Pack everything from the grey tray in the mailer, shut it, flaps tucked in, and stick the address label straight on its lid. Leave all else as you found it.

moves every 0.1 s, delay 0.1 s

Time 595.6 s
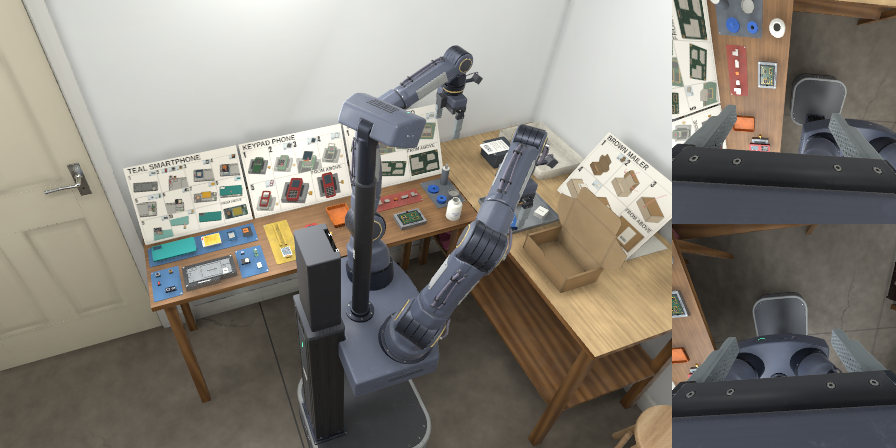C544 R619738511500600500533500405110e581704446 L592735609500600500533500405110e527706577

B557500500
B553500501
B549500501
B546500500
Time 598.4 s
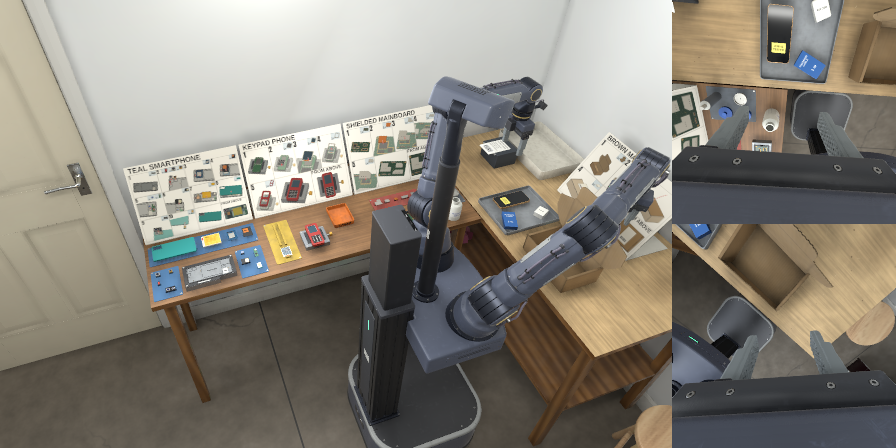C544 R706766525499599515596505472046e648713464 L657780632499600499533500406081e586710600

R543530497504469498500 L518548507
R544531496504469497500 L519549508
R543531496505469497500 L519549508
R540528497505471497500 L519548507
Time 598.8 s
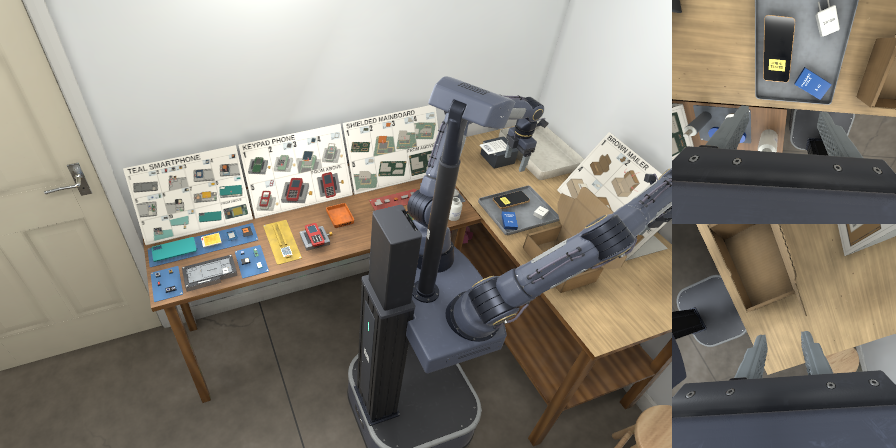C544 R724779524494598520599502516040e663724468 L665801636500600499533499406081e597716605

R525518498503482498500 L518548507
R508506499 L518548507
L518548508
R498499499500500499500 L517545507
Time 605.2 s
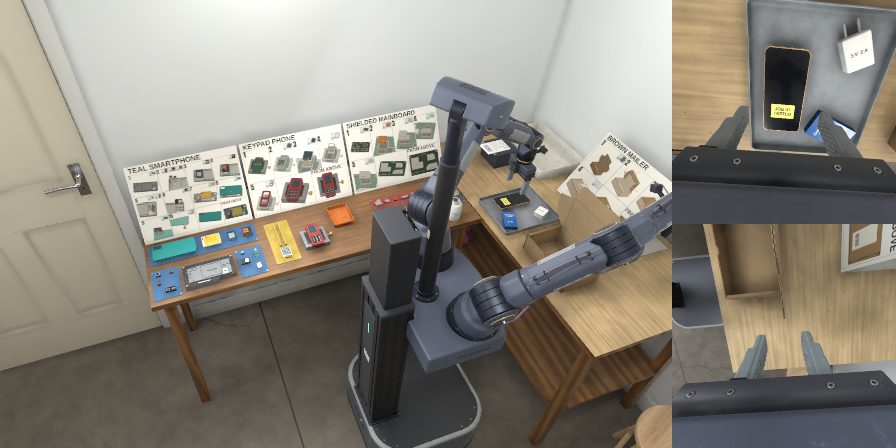C544 R731783523493598521595500532040e668730469 L674830643500600500532500405081e614731612

L499515500
L499529500
L499534500500501500500
L500528500
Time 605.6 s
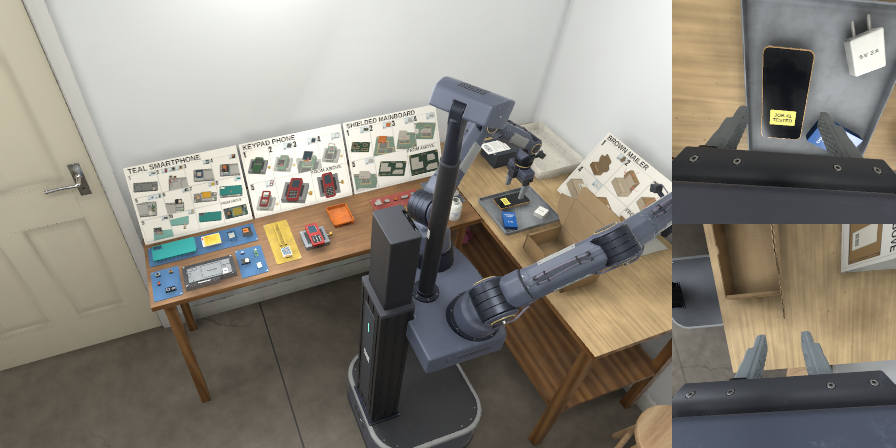C544 R731783524493598521595500532040e668730469 L675840643500600500532500405081e617736614

L499522500
L499517500
L499514500
L499514499
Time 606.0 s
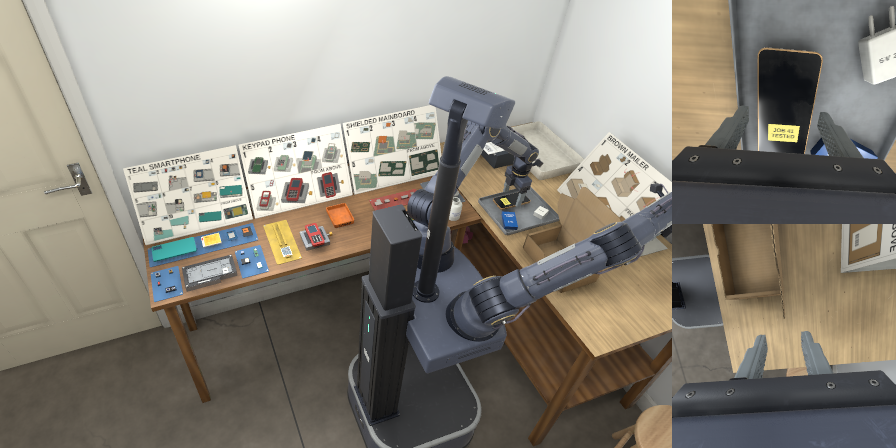C544 R731783523493598521595500532040e668730469 L674848643500600500531500405081e619740616

L500508499
hold
hold
L499499499
L499499499500500500460
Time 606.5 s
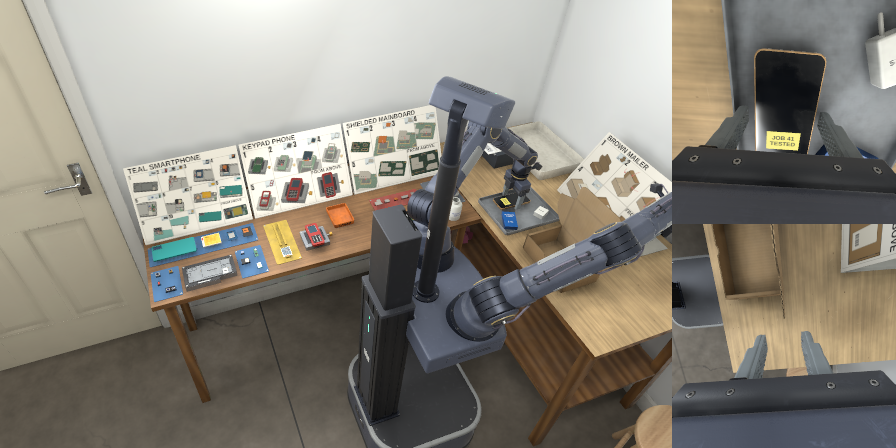C544 R731783523493598521595500532040e668730469 L675850643500600500531500405081e620741616

L499499500500500500460
L499499500500500499460
L499499499500500499460
L499500499500500500490
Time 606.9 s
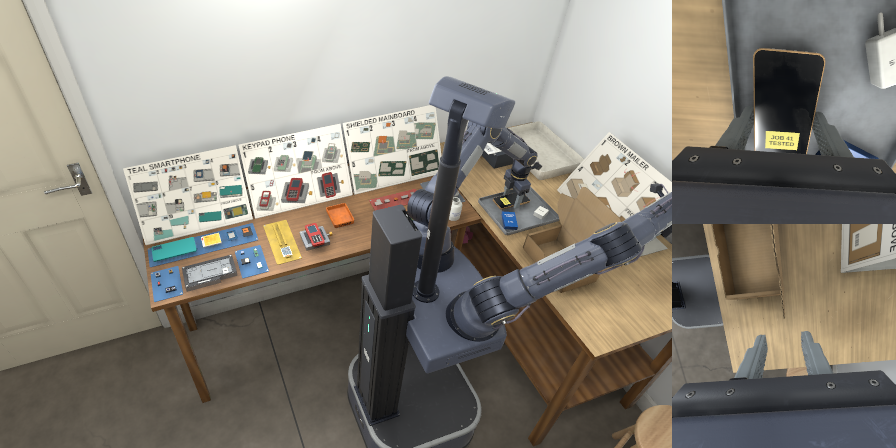C544 R731783523493598521595500532040e668730469 L675850643500600500531500405067e620741616

L499500499500500500490
L500498499500500500490
L500489499
L500477499
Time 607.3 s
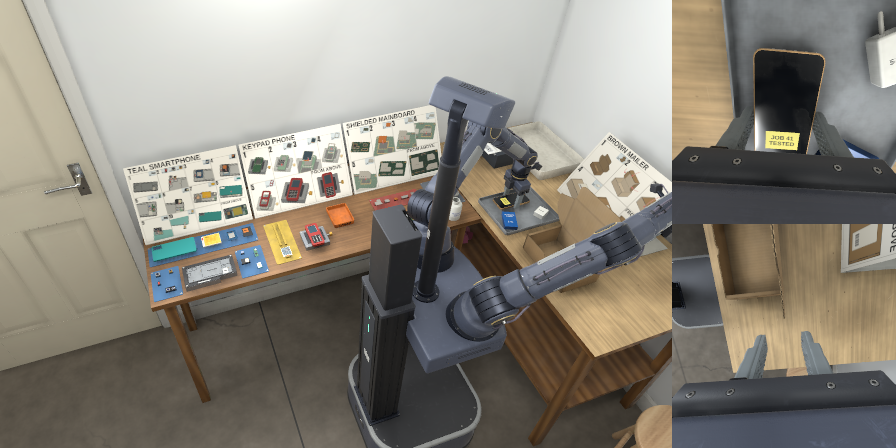C544 R731783524493598521595500532040e668730469 L675849643500600500531500405067e620741616

L499466493500503500500
L499462484500508500500
L499467468500515500500
L498475455500521500500
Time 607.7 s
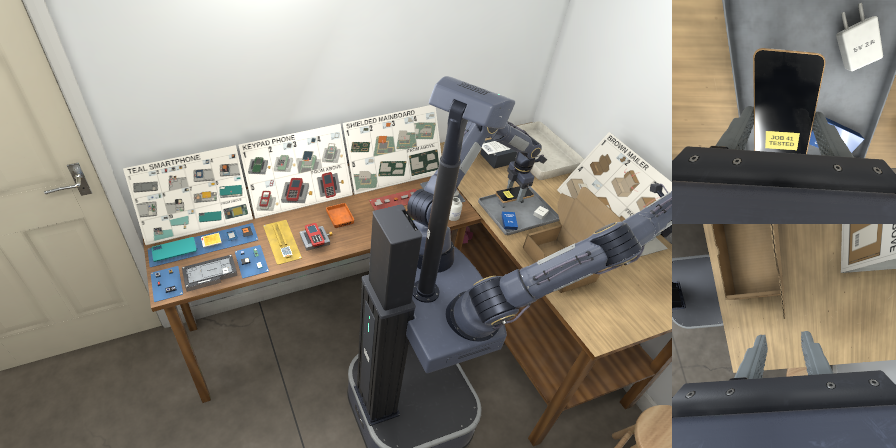C544 R731783524493598521595500532040e668730469 L674836637500600500521500402067e615732612

L498480448500524500500
L498481449500524500500
L499483448500525500500
L501484448500525500500
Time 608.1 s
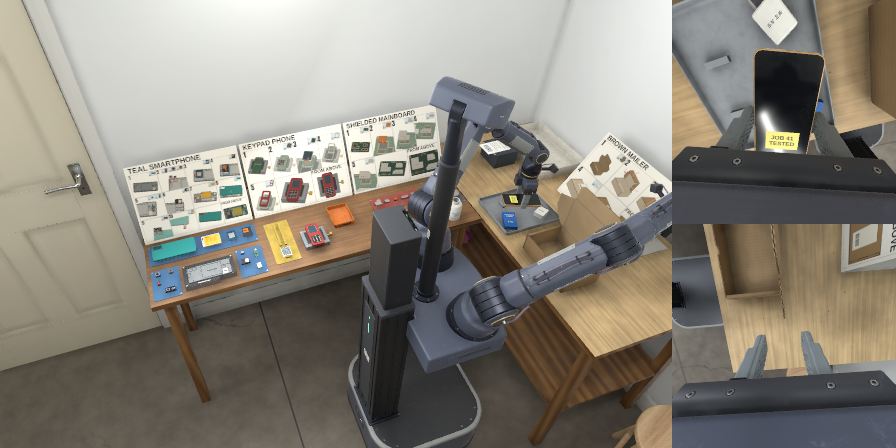C544 R731783523493598521595500532040e668730469 L674828616500600500486500401067e611723605

L504487449500525500500
L507491451500525500500
L511494451499526500500
L514497451499526500500
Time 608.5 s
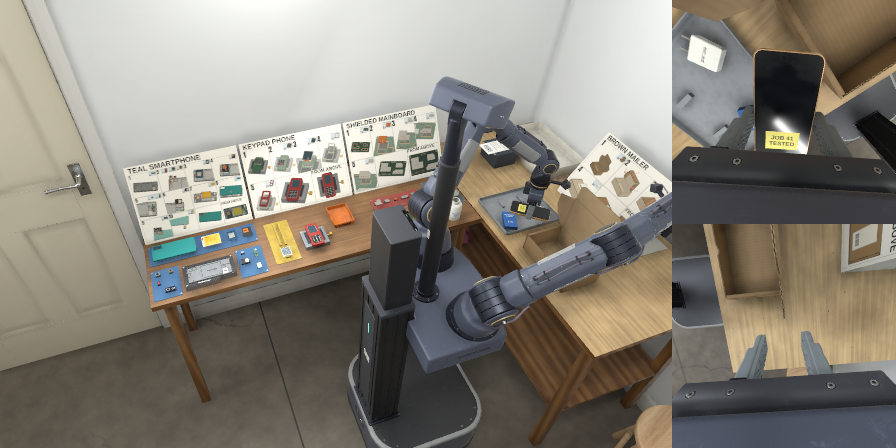C544 R731783523493598521595500532040e668730469 L677825595500600500451500413067e612721600

L518502453500526500500
L521505454500526500500
L524507454500526500500
L525508455500526499500
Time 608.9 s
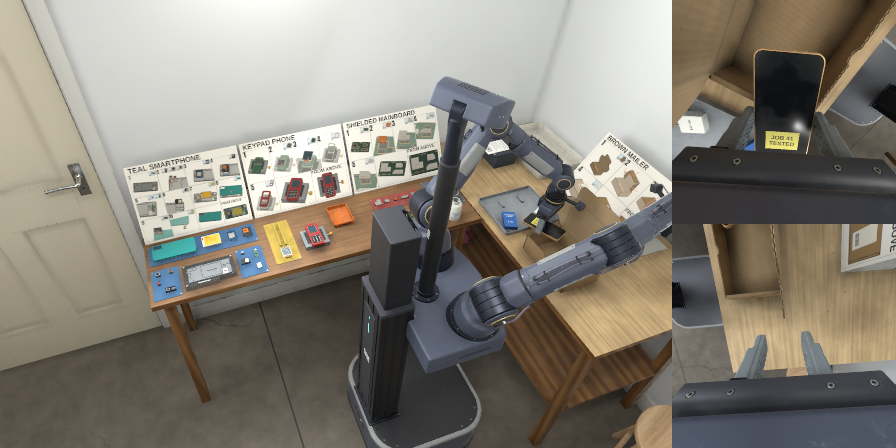C544 R731783523493598521595500532040e668730469 L685827576500600500423500437067e622725594

L526509454500527499500
L524509456500526500500
L515505473500516500500
L505502489
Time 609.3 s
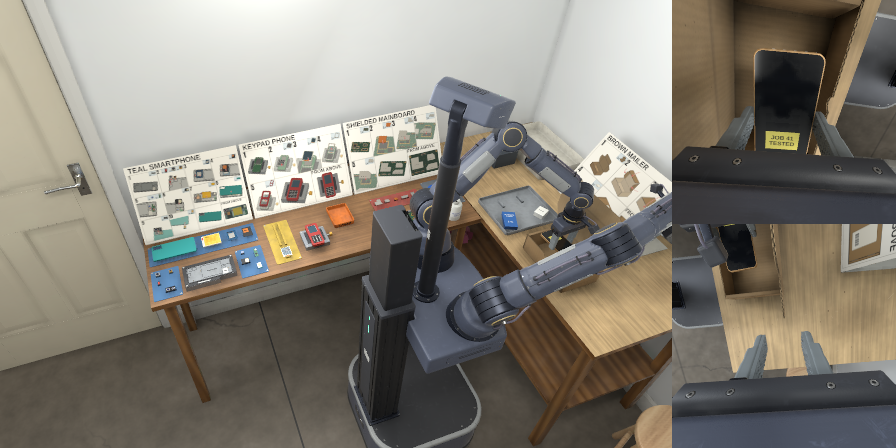C544 R731783523493597521595500532040e668730469 L694830560499600500406499465067e631731588

L500499500
hold
L499501501
L499513501
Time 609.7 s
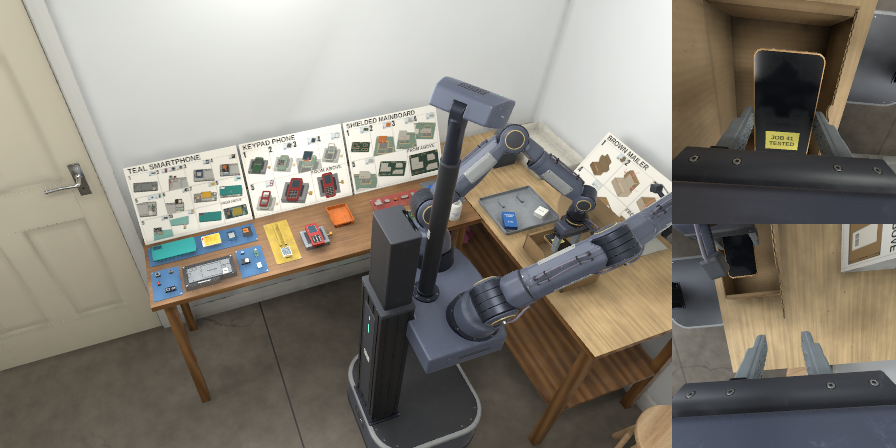C544 R731783523493597521595500532040e668730469 L695831559500600500406500467067e633732587

L499526501
L499534502
L499534501500500499500
L499530501
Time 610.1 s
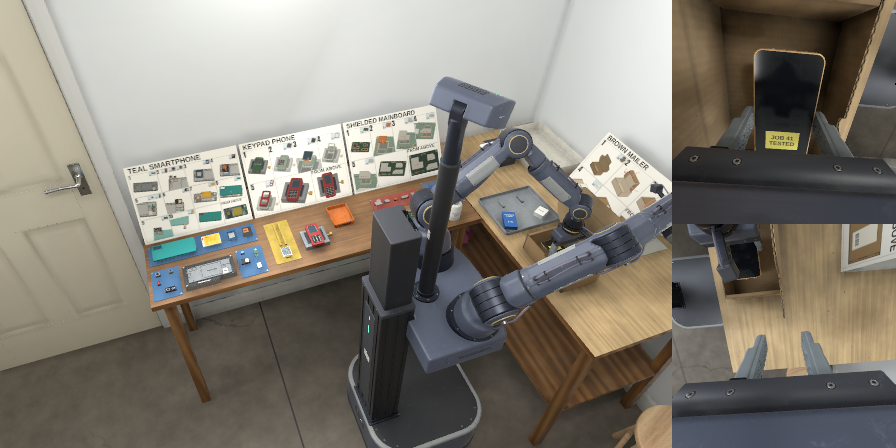C544 R731783523493597521595500532040e668730469 L695843559500600500406500466067e637738587

L499526500
L499519500
L499514500
L499507501
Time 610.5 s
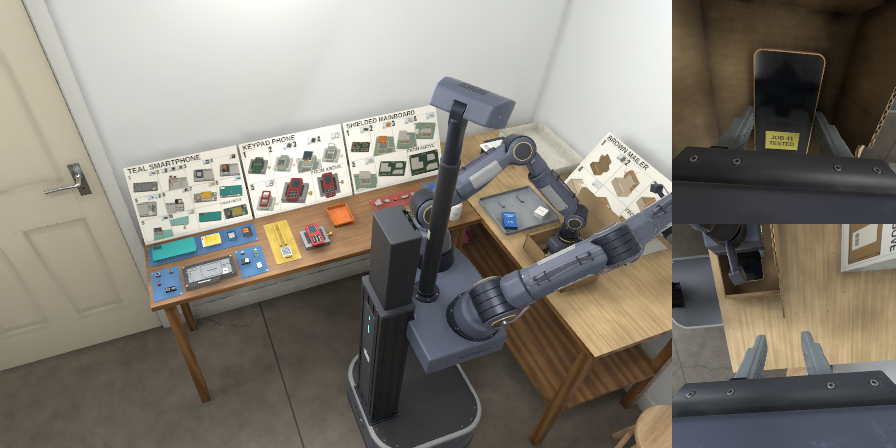C544 R731783523493597521595500532040e668730469 L695853559500600500406500466067e641743586

hold
hold
L499500500500500499510
hold
hold
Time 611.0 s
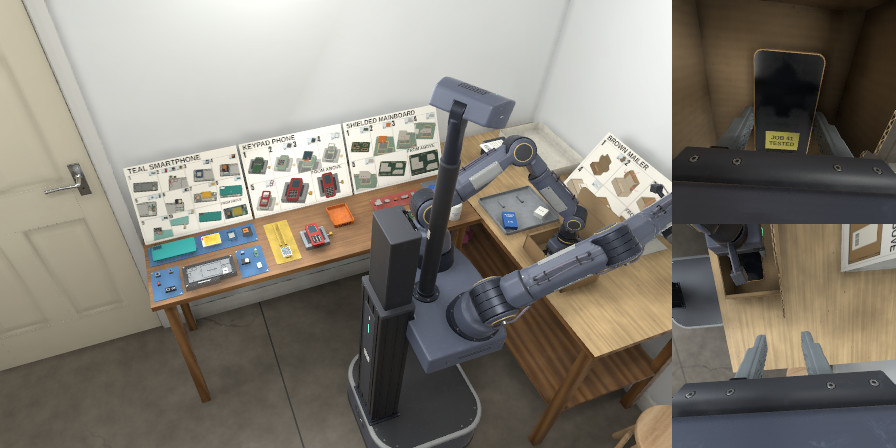C544 R731783523493597521595500532040e668730469 L695853559500600500406500466067e641743586

L499500500500500500500
L498494500e499500504
L498482500
L499467501
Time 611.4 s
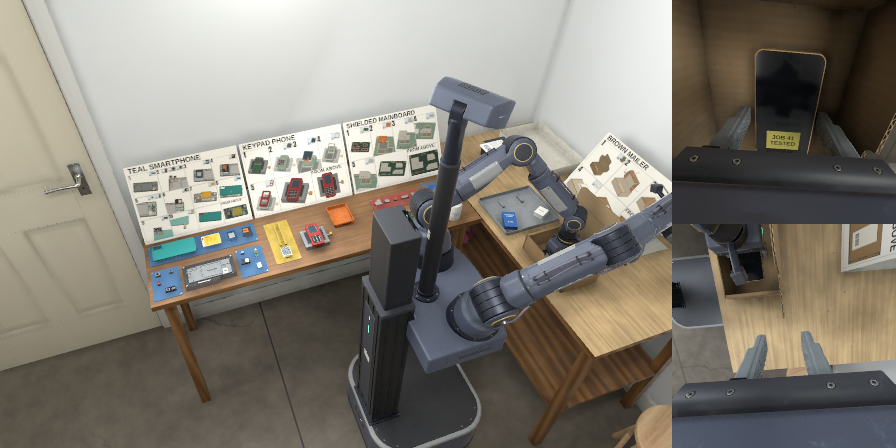C544 R731783523493597521595500532040e668730469 L695852560500600500406500466077e640742587

L499455501
L495456507500502500500
L490464516500504500500
L484477529500506500500
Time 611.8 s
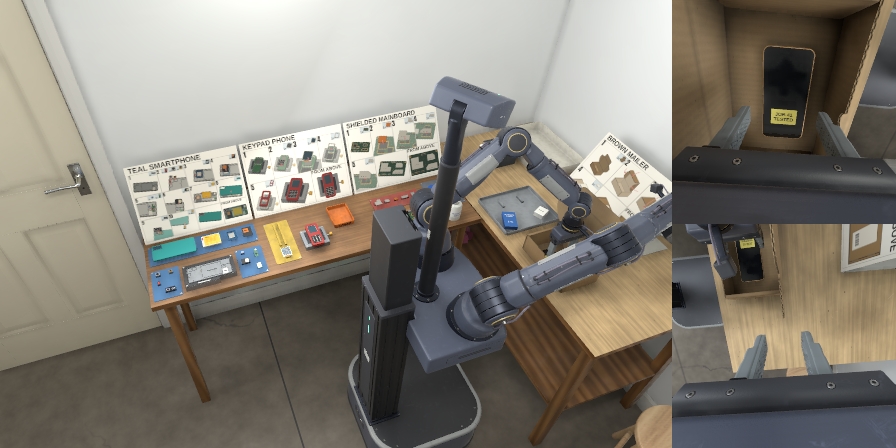C544 R731783523493597521595500532040e668730469 L694835561501600500405501468077e632733590

L479488539500509500500
L475495546500511501500
L474498548500511501500
L474498547500511500500
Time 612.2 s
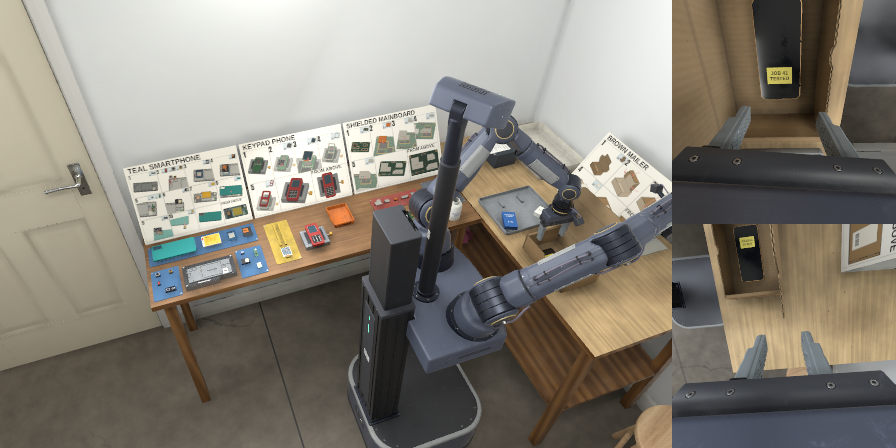C544 R731783523493597521595500532040e668730469 L686830578500600500402500481077e621728601

L474498548500511500500
L474498548500511500500
L474498548500511500500
L474498547500511500500
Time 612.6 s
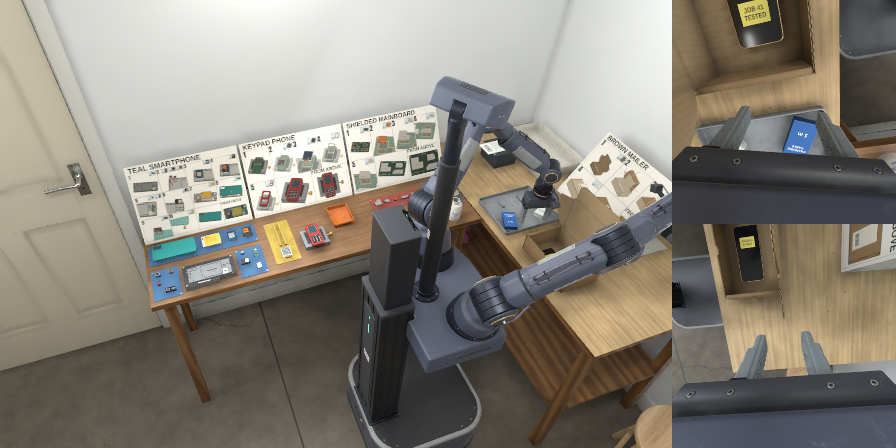C544 R731783523493597521595500532040e668730469 L675830598501600499400501497077e610726610

L474498549500511500500
L480498537501509500500
L490499517
L497499504
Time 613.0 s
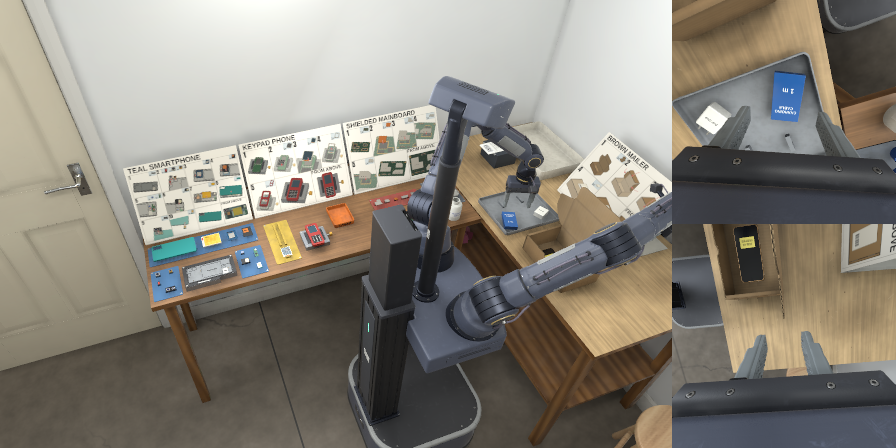C544 R731783524493598521595500532040e668730469 L666829615501600499401501511077e601726615

hold
L499499499
L499508498500500500493
L499524498
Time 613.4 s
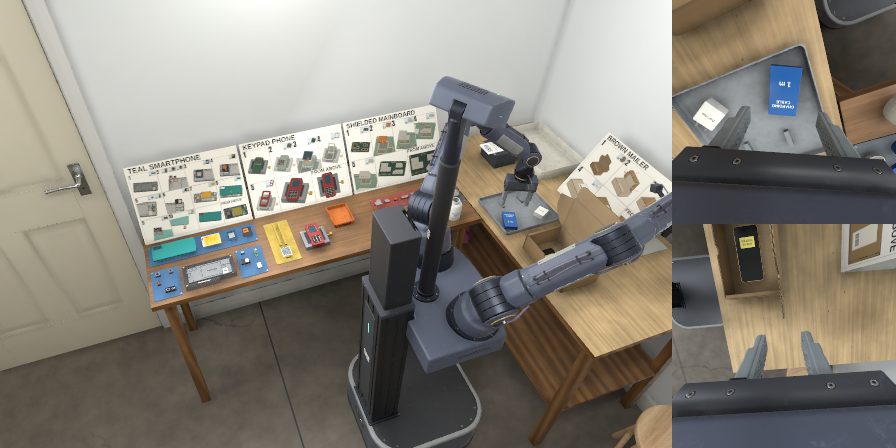C544 R731783523493598521595500532040e668730469 L666830616501600500401501511077e602726615

L499536498500500501500
L500537498
L500530498
L499522499
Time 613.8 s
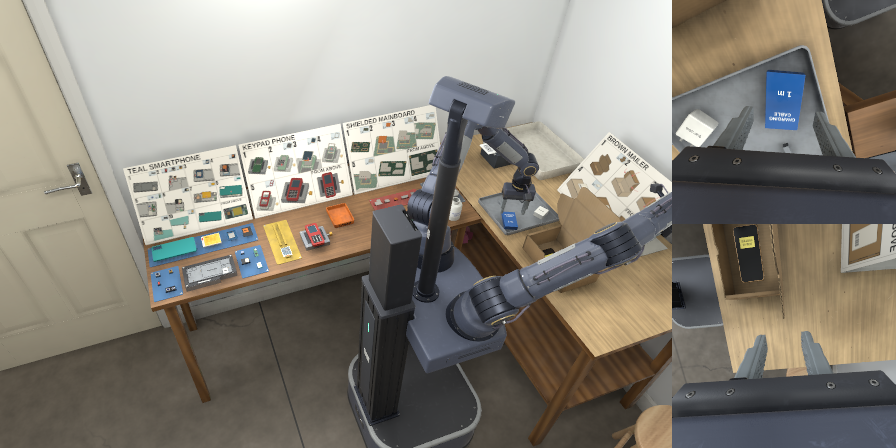C544 R731783523493598521595500532040e668730469 L666843615499600499401500511070e609733618

L499517499
L499515500
L499512500
L499505500
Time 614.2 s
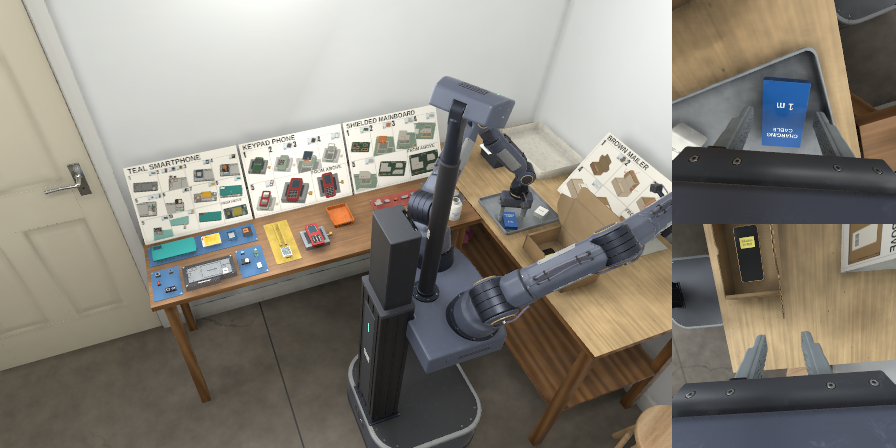C544 R731783523493598521595500532040e668730469 L666851615500600500401500511070e612736619

hold
hold
L500499499500499500460
L500499499500499500460
L499500499500500500460
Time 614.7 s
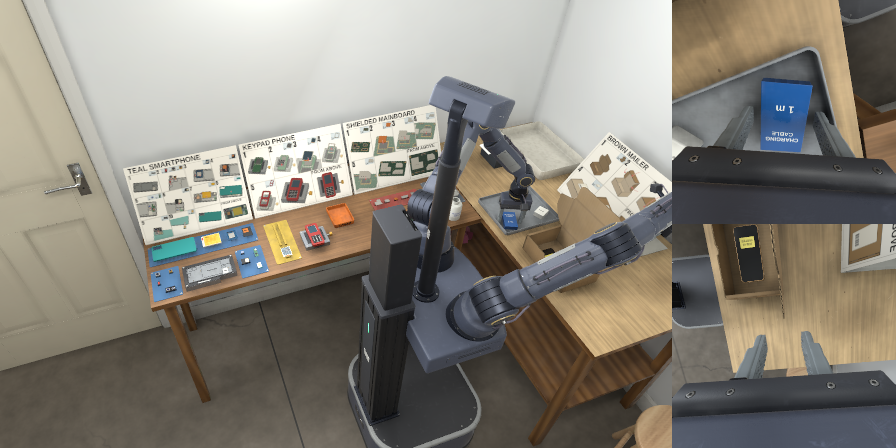C544 R731783523493598521595500532040e668730469 L666852615500600500400500510070e612737619

hold
L499499500500500500460
L499499500500500500490
L499493499500500500490
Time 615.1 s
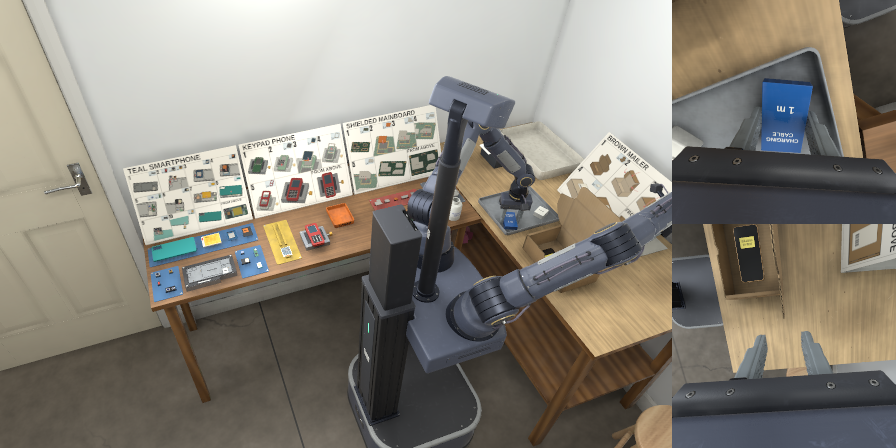C544 R731783523493598521595500532040e668730469 L666852615499600500401499510048e612737619

L499482499500500500490
L502470496501499500490
L505461490501498500500
L510460479500495500500
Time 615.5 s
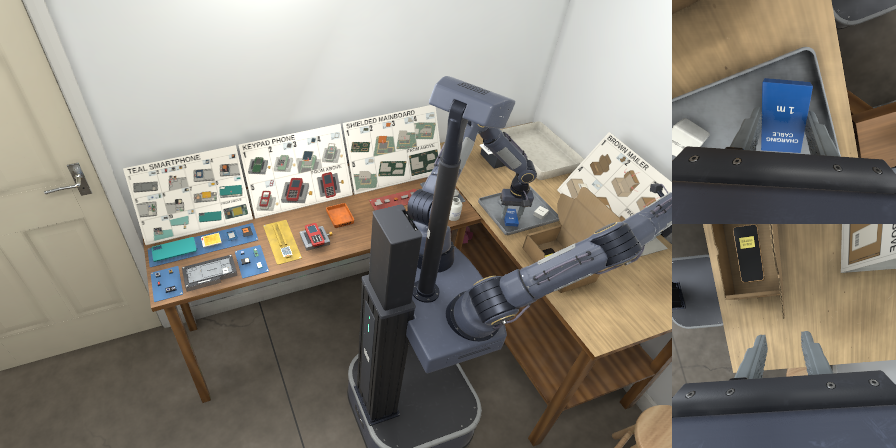C544 R731783524493598521595500532040e668730469 L667844614500600500400499509048e608731616

L516465469500492500500
L520471462500490500500e510493484
L522474458500489500500
L522479458499489500500
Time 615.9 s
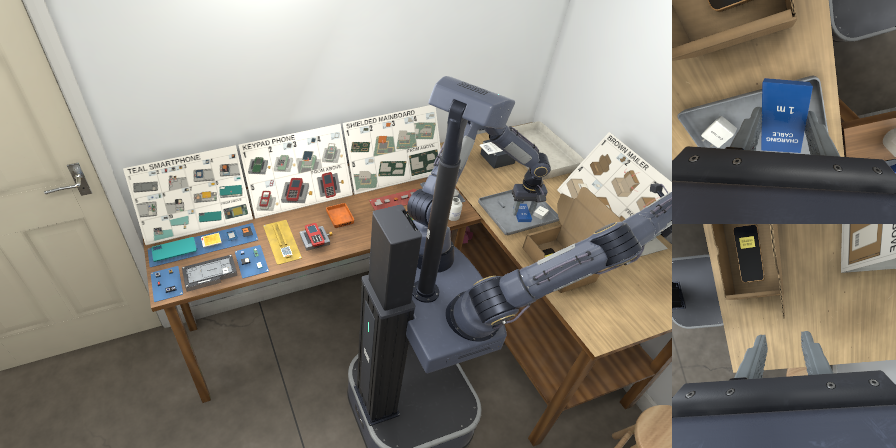C544 R731783523493598521595500532040e668730469 L674830601500600500400500497048e610726609

L522486457499489500500
L524494455500489500500
L524502454500488500500
L524508454500488500500
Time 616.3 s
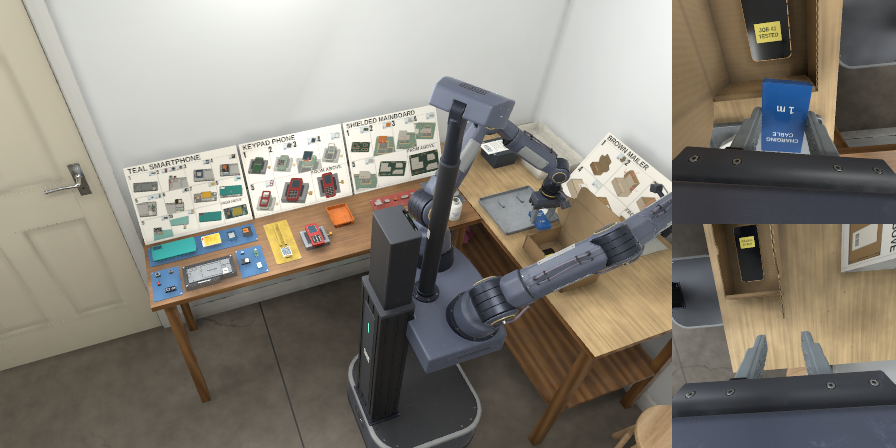C544 R731783523493598521595500532040e668730469 L684825583499600500402499481048e620727600

L524512454500488499500
L519510463500491499500
L509505480
hold
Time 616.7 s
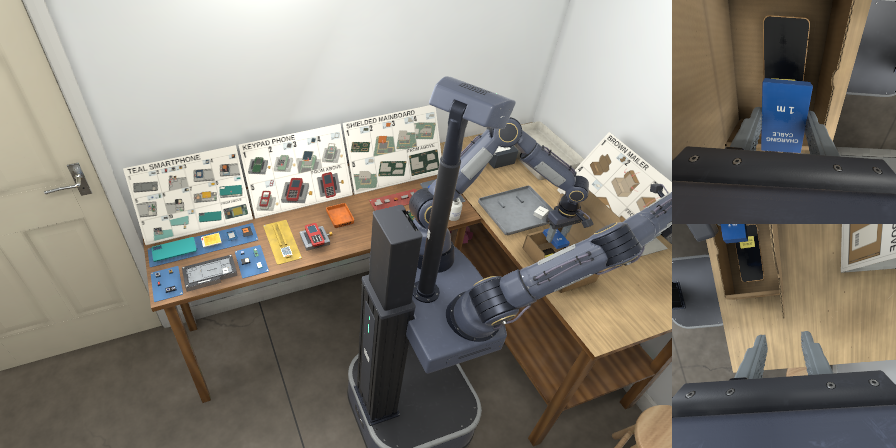C544 R731783523493597521595500532040e668730469 L693829566499600500406499467048e630731591

hold
hold
hold
L499500501
hold
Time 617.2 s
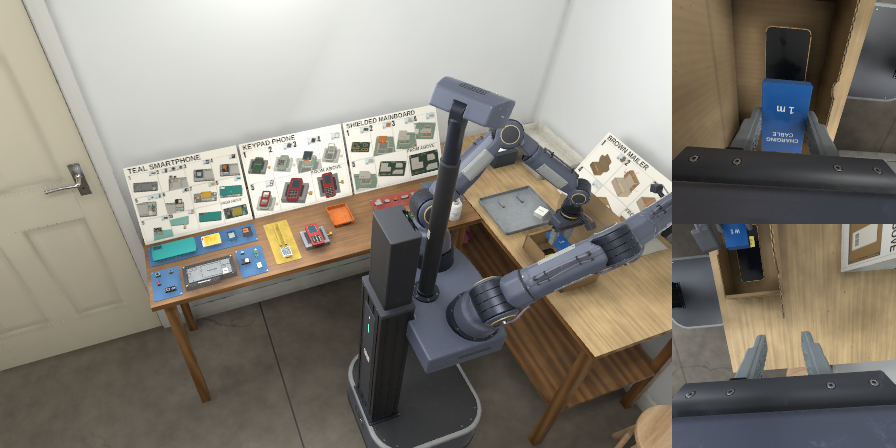C544 R731783523493597521595500532040e668730469 L693829566500600500406500467048e630731592

hold
hold
L499512500
L499525499500499500500
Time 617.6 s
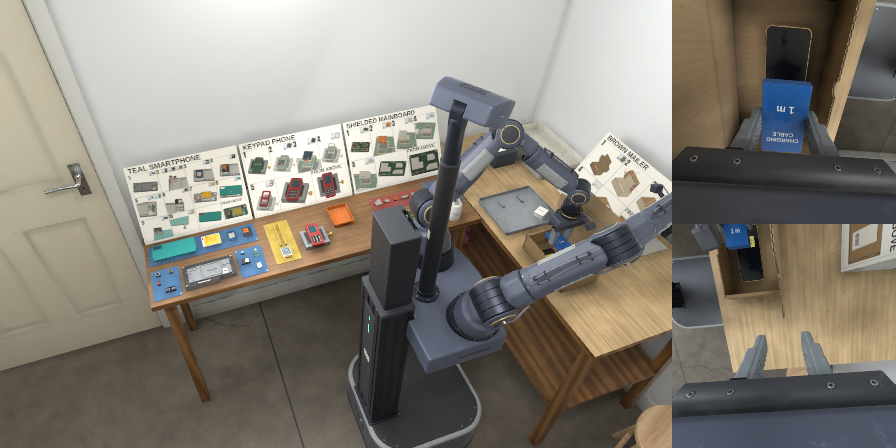C544 R731783523493597521595500532040e668730469 L693831566500600500406500467048e630732592

L498533499
L499532500
L499527500
L499522499
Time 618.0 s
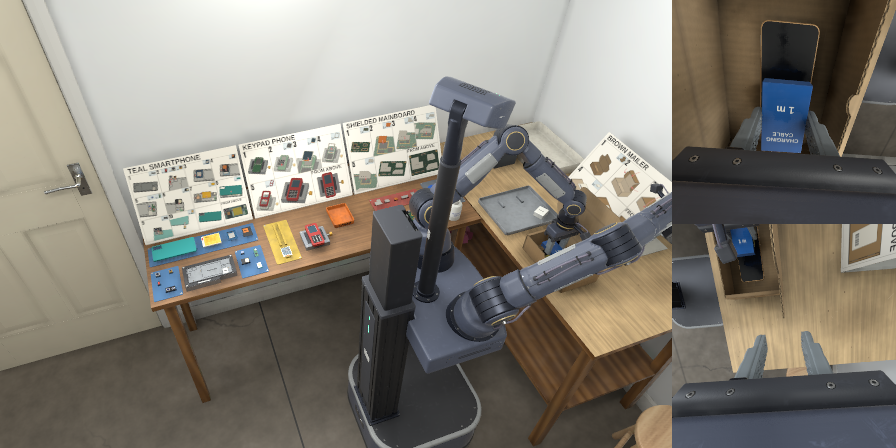C544 R731783523493597521595500532040e668730469 L693844566499600500406499466048e635738591

L499517500
L499513500
L499506500
hold
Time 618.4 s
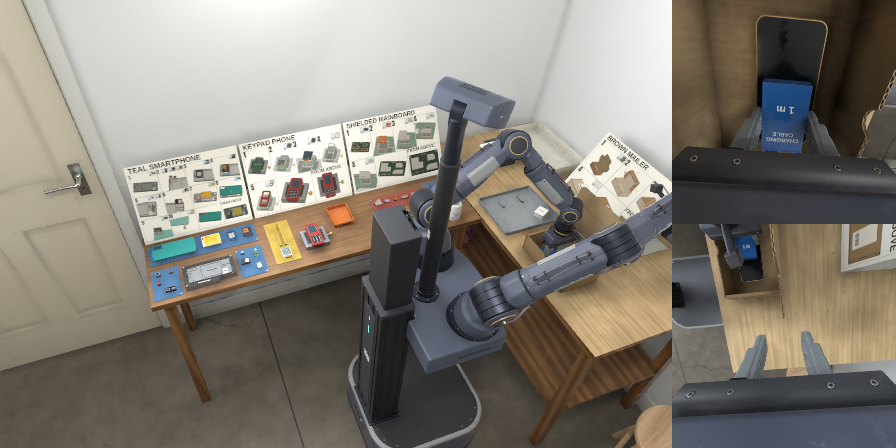C544 R731783523493597521595500532040e668730469 L693850566500600500406500466048e637741591

hold
L499500500501500500511
hold
L499500500500500500500
hold
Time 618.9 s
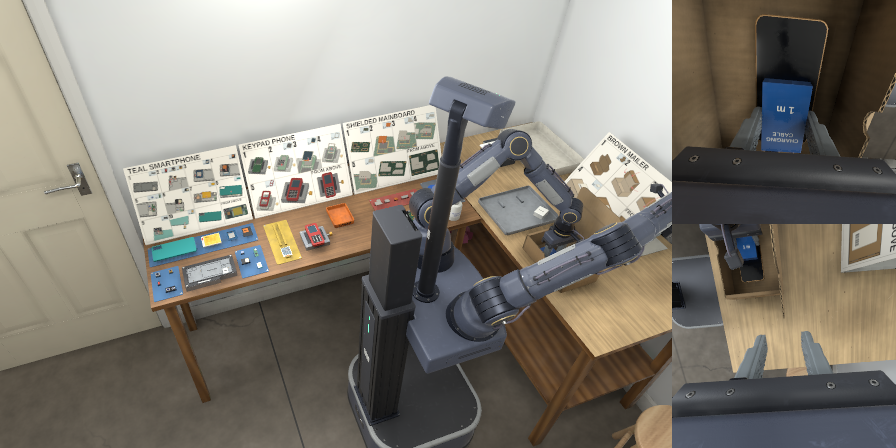C544 R731783523493597521595500532040e668730469 L693850566500600500406500466053e638741591

hold
hold
L499497500
L499486500
L499473500
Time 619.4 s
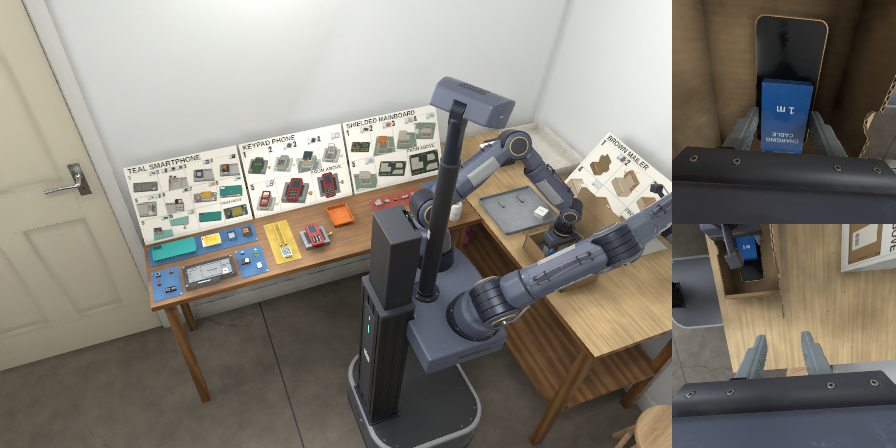C544 R731783523493597521595500532040e668730469 L693850566500600500406500466059e637740591

L498461502500499500500
L496456506500496500500
L492460518500488500500
L487470531500480500500
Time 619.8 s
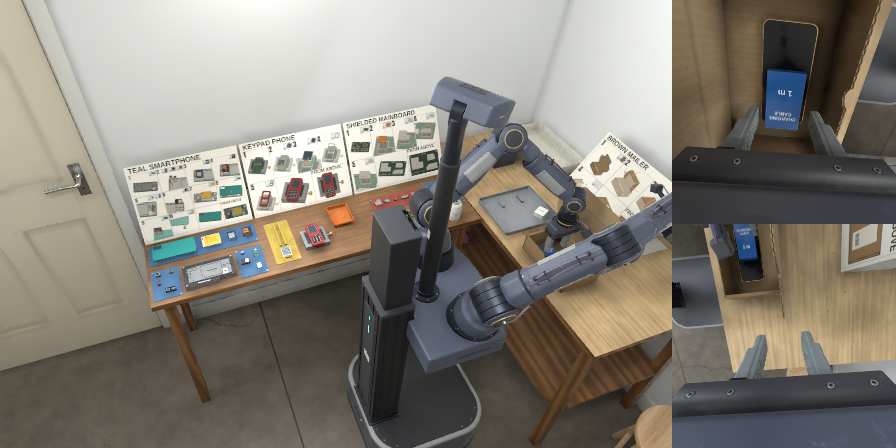C544 R731783523493597521595500532040e668730469 L692834568500600500407500462059e629731592

L483479542500474500500
L480483547500470500500
L479485549500469500500
L480486549500469501500
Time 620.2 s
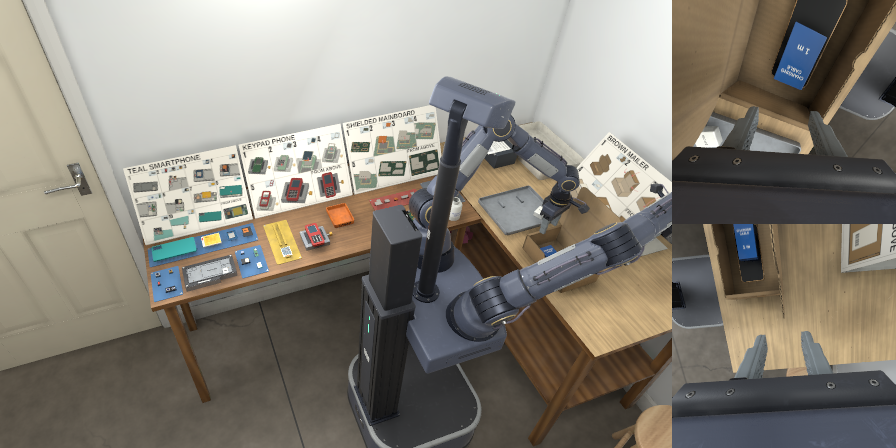C544 R731783523493597521595500532040e668730469 L685825585500600500428500430059e618724598

L484488546500468501500
L489491542500468500500
L495494537500469500500
L500496534500469500500
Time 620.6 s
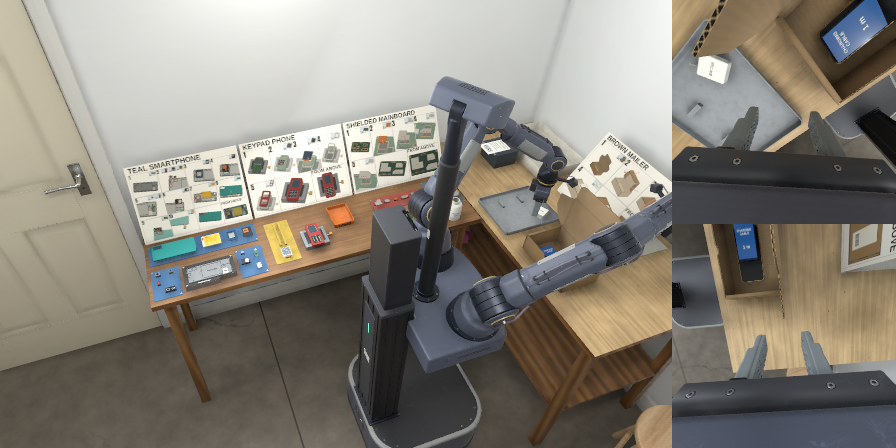C544 R731783523493597521595500532040e668730469 L680821604500600500467500406059e612722601

L506500529500469500500
L512504526501468500500
L518507521501469500500
L523509517500469500500
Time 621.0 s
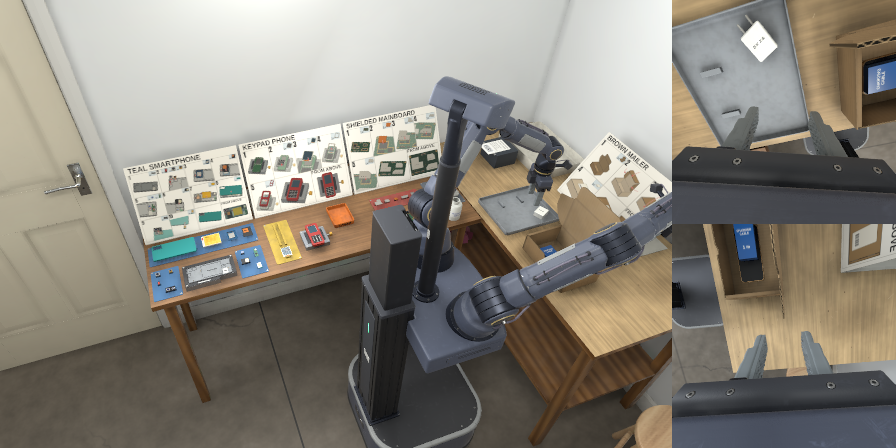C544 R731783523493597521595500532040e668730469 L683822616500600500512500401059e617726602

L525511515500469500500
L527512515500468500500
L527512514500468500500
L525511513501470499500
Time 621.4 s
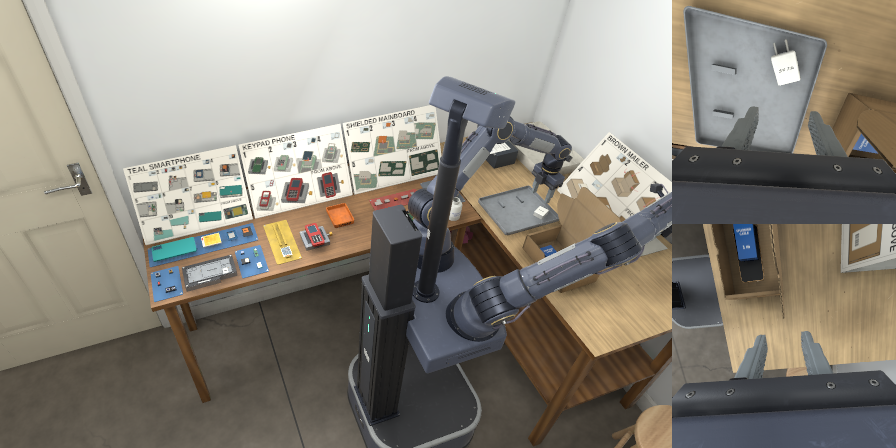C544 R731783523493598521595500532040e668730469 L693826621499600500550500413059e625733601

L515507508501481499500
L505502503
hold
hold
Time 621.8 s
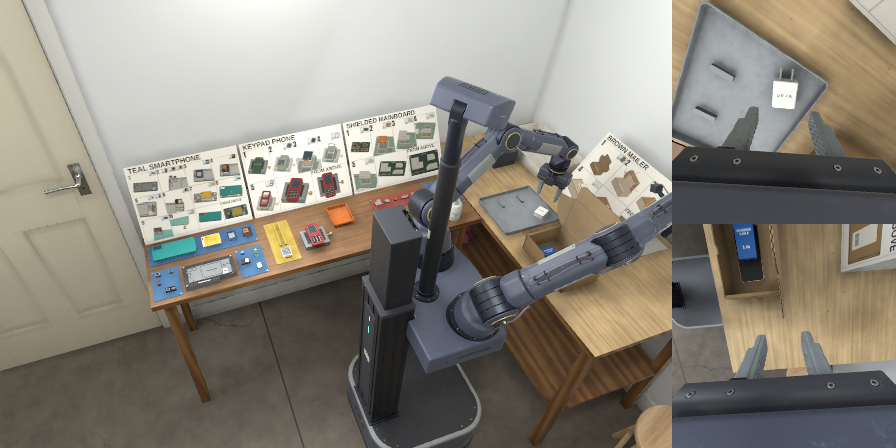C544 R731783523493598521595500532040e668730469 L700829625500600500572500431059e632740600

L499515500
L499532500
L499538500500501500500
L500534499
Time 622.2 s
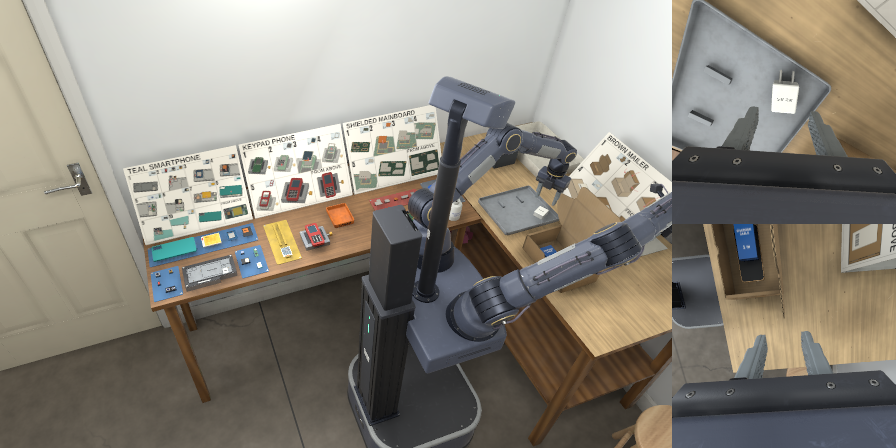C544 R731783523493597521595500532040e668730469 L700838625500600500572500431059e634745602

L499525499
L499520499
L499515500e503512506
L499514500e503512505
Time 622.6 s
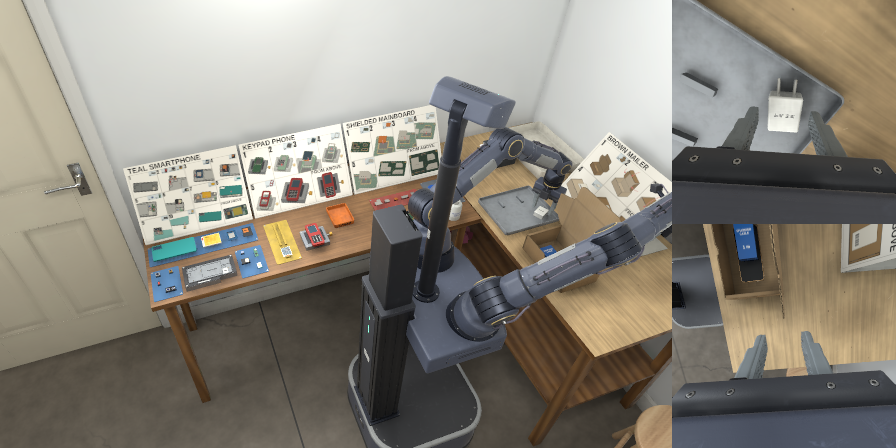C544 R731783523493597521595500532040e668730469 L700848625500600500571500430059e636750603

L499509500
hold
hold
hold
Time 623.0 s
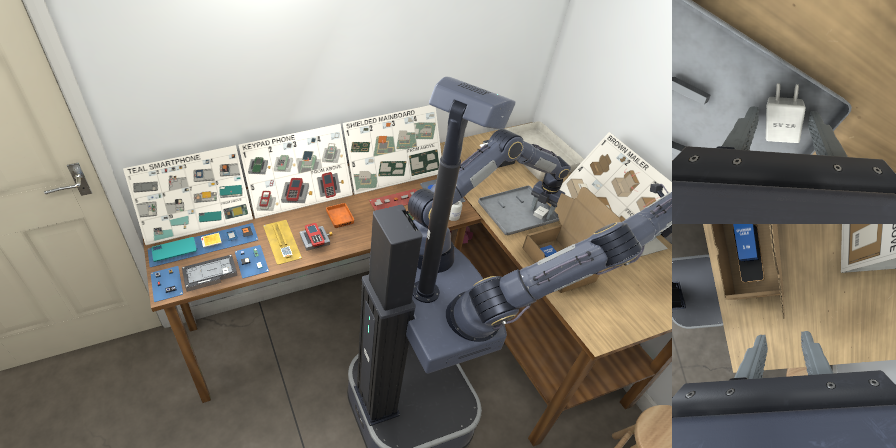C544 R731783523493597521595500532040e668730469 L700852625500600500571500430059e637751603

hold
L499499500500500500460
L499499499500500500460
L499499499500500500460
hold
L499499500
L499499500500500500460
L499499500500500500490
